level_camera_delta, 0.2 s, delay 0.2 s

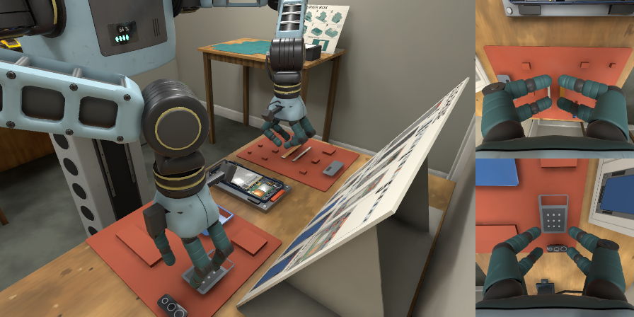R -71 341 290, 0 100 0, 75 0 -66, 39, tips 19 -28 131, 19 27 131, -19 27 131, -19 -28 131. L 116 353 645, 6 100 -1, -77 5 64, 6, tips 19 11 109, 19 -11 109, -19 -11 109, -19 11 109. Base. Camera 405, -1 51 86, 100 2 0

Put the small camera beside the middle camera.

R500500500500500500499t500500500i500500500m500500500r500500500 L546508624504500504500i500499500m500500500r500499500 B500500500
